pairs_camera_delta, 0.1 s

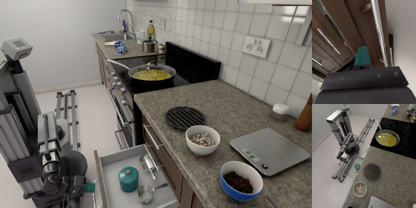R -319 420 893, 79 35 51, -57 73 38, 0. Base. Camera 905, 0 -87 -50

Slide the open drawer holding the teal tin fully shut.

position x=+0 y=+17 z=+10 rotation rx=+0.1 ry=+0.2 rz=-0.4 grip=+1
